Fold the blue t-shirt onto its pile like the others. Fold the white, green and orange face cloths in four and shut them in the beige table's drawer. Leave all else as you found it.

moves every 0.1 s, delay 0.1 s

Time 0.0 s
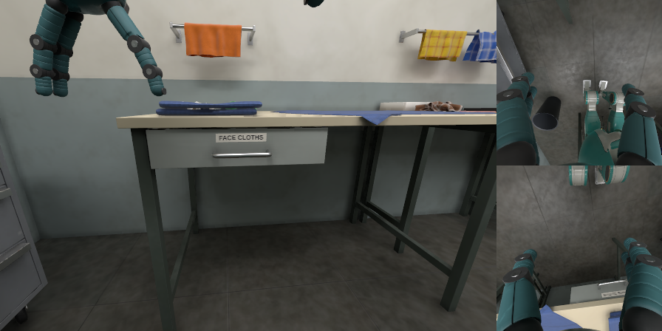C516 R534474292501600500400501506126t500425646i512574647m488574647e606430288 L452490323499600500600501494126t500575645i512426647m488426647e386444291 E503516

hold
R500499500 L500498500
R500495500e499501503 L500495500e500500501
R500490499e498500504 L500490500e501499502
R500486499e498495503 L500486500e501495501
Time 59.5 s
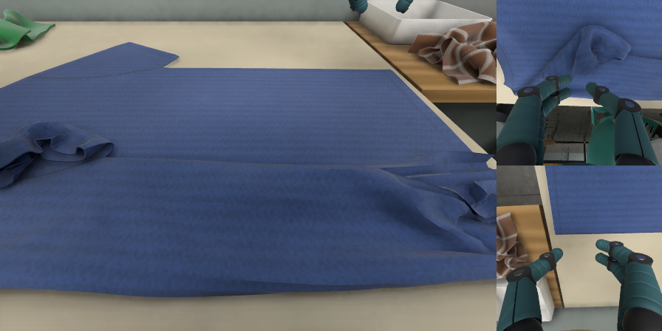C549 R552512345500600500400500500049t500466645i512532646m488533646e604455293 L440518278500599484600500499019t500518645i512482646m488482646e371454263 E500549

L501506492498501500500t500488495i500510497m500510497e499519498
L501506493t500499500i500501500m500501500e500539495
L502506493499502500500t500495499i500504499m500504499e507566494
L501505493499501500500t500507503i500496502m500496502e518591488
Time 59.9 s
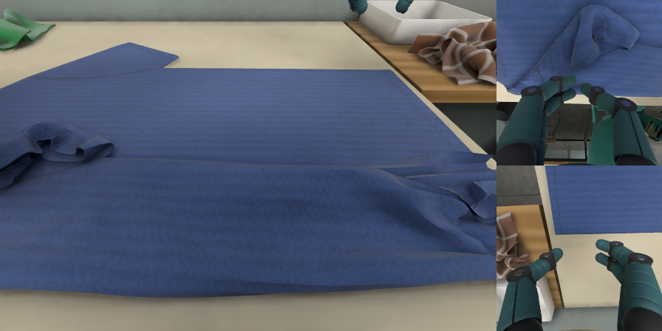C549 R552512345500600500400500500049t500466645i512532646m488533646e604455293 L441521274500598482600500498007t500511643i512487645m488487645e370463261 E500549

L497504495499498500500e519576485
L497502498500497501500e511535491
L499501499500499501500e504508499
Lt500501501
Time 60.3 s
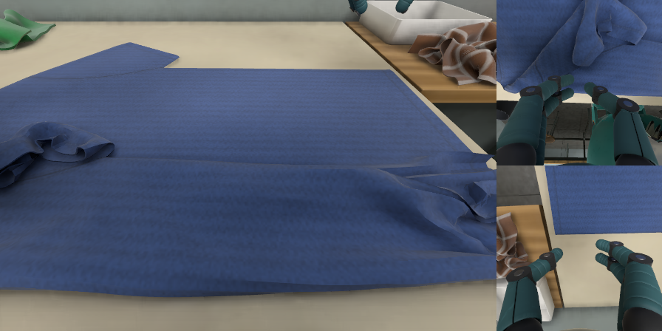C549 R552512345500600500400500500049t500466645i512532646m488533646e604455293 L440522273500598481600500500015t500516645i512484646m488485646e376491256 E500549

hold
hold
hold
L501509500e497497498
L501518501499500500500e495494496
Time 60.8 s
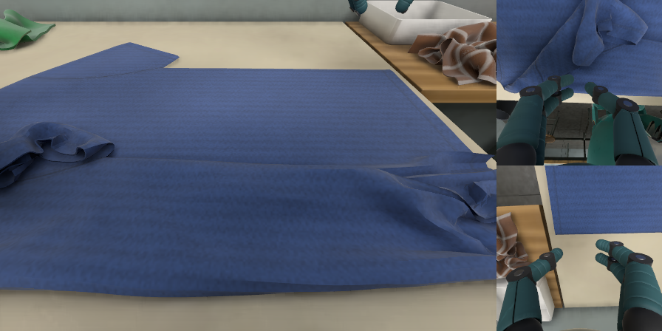C549 R552512345500600500400500500049t500466645i512532646m488533646e604455293 L440522272500598481600500500016t500517646i512484646m488484646e377491256 E500549

L501521501498500500500e495492497
L501520501e496492499
L501513504e497493502
L501504509e499492506
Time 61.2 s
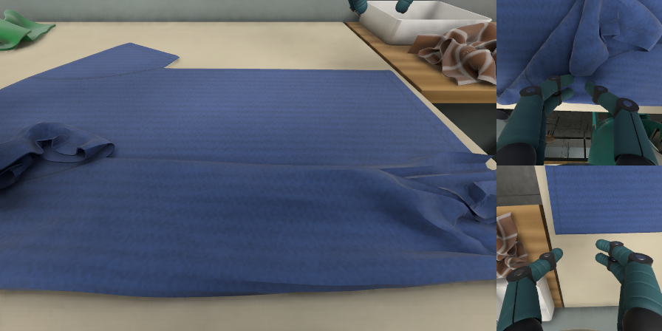C549 R552512345500600500400500500049t500466645i512532646m488533646e604455293 L441531273500598479600500499016t500517646i512484646m488484646e375488255 E500549

L502499515501500500500e501489510
L502499519502500500500e501486512
L502500521503500500500e502487513
L503500521e503492512
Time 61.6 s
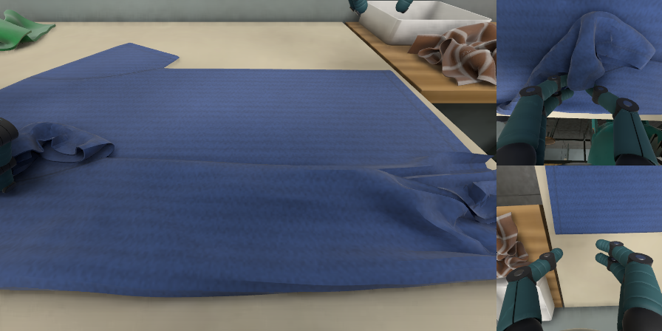C549 R552512345500600500400500500049t500466645i512532646m488533646e604455293 L442532279499598480600500499016t500517646i512484646m488484646e375484260 E500549

L503499521502500499500e504492511
L503500520502500500500e503491511
L503500520502500500500e505495511
L504499521503500500500
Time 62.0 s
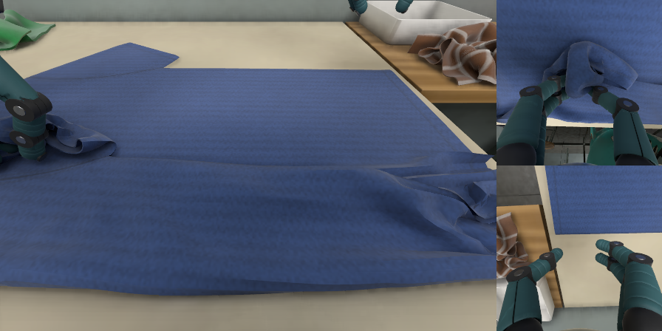C549 R552512345500600500400500500049t500466645i512532646m488533646e604455293 L443532288500599483600500499016t500517646i512484646m488484646e376480265 E500549

L504500520
L504500520
L504500521501500500500
L504500521502500500500
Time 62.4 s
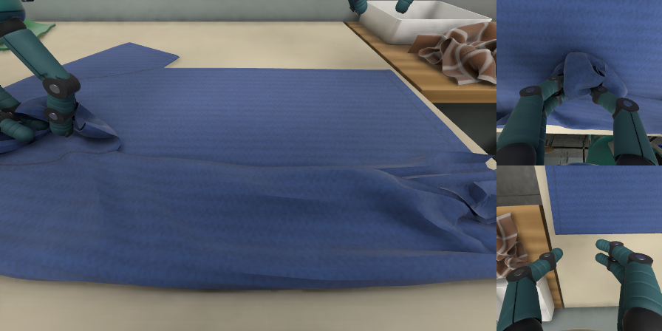C549 R552512345500600500400500500049t500466645i512532646m488533646e604455293 L444531297500599485600500499016t500517646i512484646m488484646e380480270 E500549

L504501520
L504501520502500500500i500500501
L504500521
L504500521
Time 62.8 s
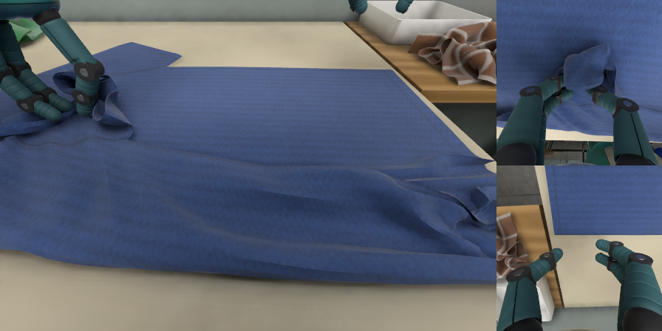C549 R552512345500600500400500500049t500466645i512532646m488533646e604455293 L446532306499599487600500499016t500517646i512484647m488484646e384481274 E500549

L504501521501500500500
L504500520502500500500
L502499520503500500500
L501497520504500499500i500500499
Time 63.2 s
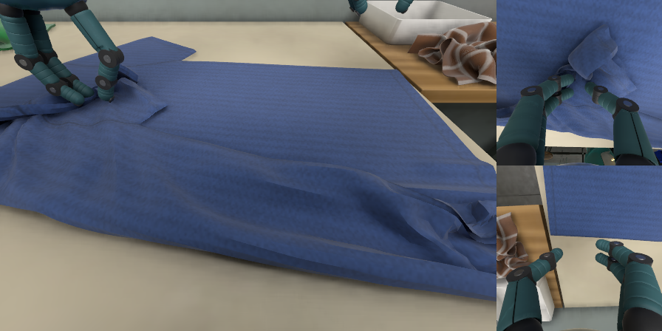C549 R552512345500600500400500500049t500466645i512532646m488533646e604455293 L448532315499599489600501499016t500517646i512484647m488484646e388481279 E500549

L500493518504500499500
L500487516504500500500i500499499
L501484513504500500500
L501483509504500500500
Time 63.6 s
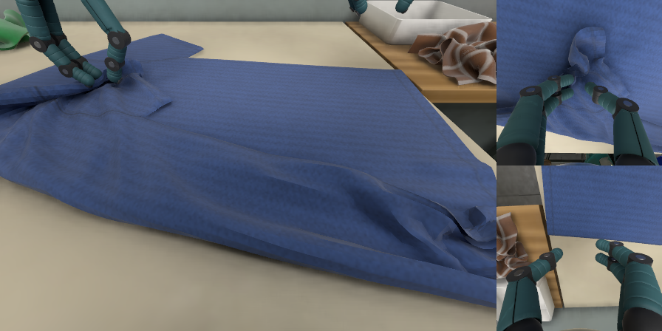C549 R552512345500600500400500500049t500466645i512532646m488533646e604455293 L448529324500600494600500500016t500517646i512484646m488484646e390479281 E500549

L500484506503500500500
L499487503502500500500e497488502
L500490501502500500500i500501500e496486502
L500493500e497489501
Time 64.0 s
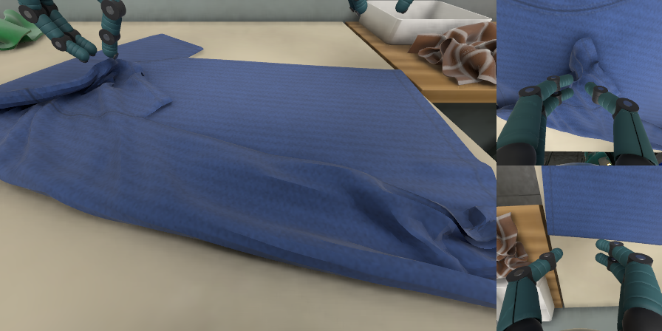C549 R552512345500600500400500500049t500466645i512532646m488533646e604455293 L448522327500600499600500500016t500517646i512483646m488484646e390475283 E500549

hold
L500499500
hold
hold
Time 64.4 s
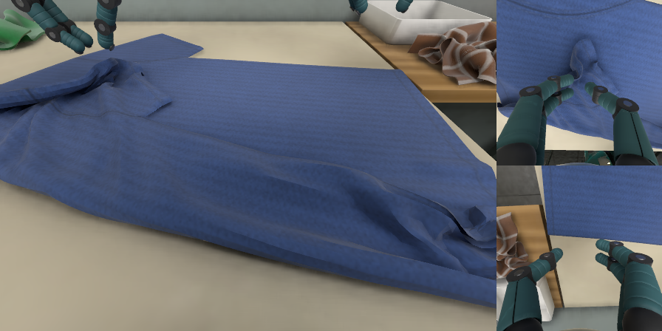C549 R552512345500600500400500500049t500466645i512532646m488533646e604455293 L448520327500600500600500500016t500517646i512484646m488484646e389472283 E500549

B499500500
B490500499
B475500499
B461501498
B454501497
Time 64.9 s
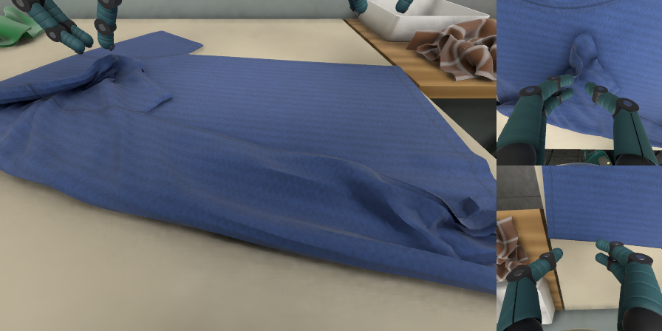C549 R552513345500600499400500500049t500466645i512532646m488533646e604455292 L448520327500600499600500500016t500517646i512484646m488484646e389472282 E500549

B457501497
B468500498
B485500499
hold
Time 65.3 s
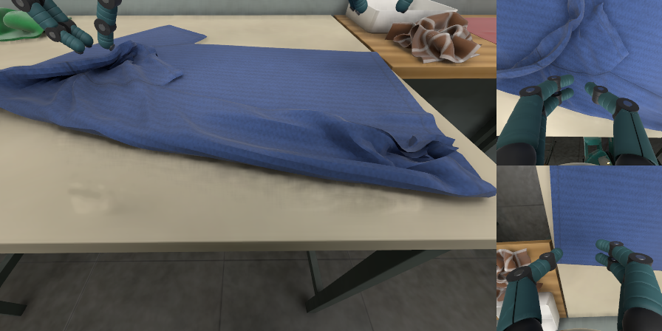C548 R552512345500600500400500500049t500466645i512532646m488533646e605455294 L448520327500600500600500499016t500517646i512484646m488484646e389473284 E500549

hold
hold
hold
hold
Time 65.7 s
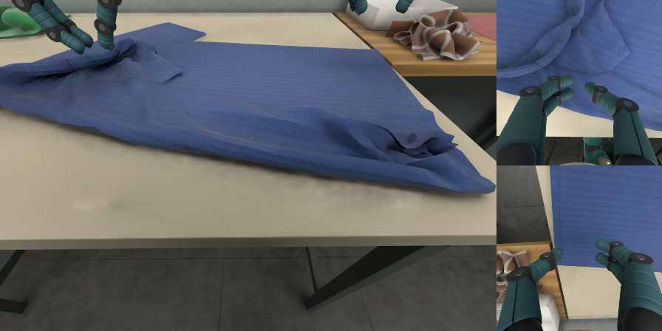C549 R552512345500600499400500500049t500466645i512532646m488533646e604455292 L448520327500600500600500500016t500517646i512484646m488484646e389472283 E500549

hold
hold
E500496
E500484
